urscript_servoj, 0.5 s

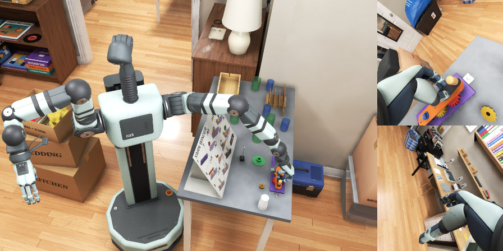R joints 157 -9 -81 109 -76 -27 -11, 382 -410 406, 0 0 -100, 100 0 0, 81, tips 13 -10 103, 18 89 104, 3 90 105, -11 90 102. L joints 123 37 -32 76 -4 -17 15, 436 616 69, -13 -20 -97, -51 -82 24, 12, tips 12 -25 104, 19 -48 104, 5 -51 104, -8 -36 47. Torso joints 755. Base. Camera 1174 -143 1382, -66 25 -71, 33 94 1
servoj([2.7402, -0.1489, -1.4123, 1.8944, -1.3264, -0.4639, -0.1899]) # right
rq_move(0) # right
set_thumb([0.013, -0.010, 0.103]) # right
set_index([0.018, 0.089, 0.104]) # right
set_middle([0.003, 0.090, 0.105]) # right
set_ring([-0.011, 0.090, 0.102]) # right
servoj([2.1477, 0.6493, -0.5609, 1.3350, -0.0784, -0.2890, 0.2660]) # left
rq_move(218) # left
set_thumb([0.012, -0.025, 0.104]) # left
set_index([0.019, -0.048, 0.104]) # left
set_middle([0.005, -0.051, 0.104]) # left
set_ring([-0.008, -0.036, 0.047]) # left
set_torso([0.755])
set_base([0.000, 0.000, 0.0000])

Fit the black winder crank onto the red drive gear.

servoj([2.1302, 0.6552, -0.5513, 1.3257, -0.0791, -0.2844, 0.2682]) # left
rq_move(255) # left
set_thumb([0.016, -0.050, 0.094]) # left
set_index([0.018, -0.038, 0.100]) # left
set_middle([0.004, -0.040, 0.100]) # left
set_base([0.000, 0.000, -0.0003])
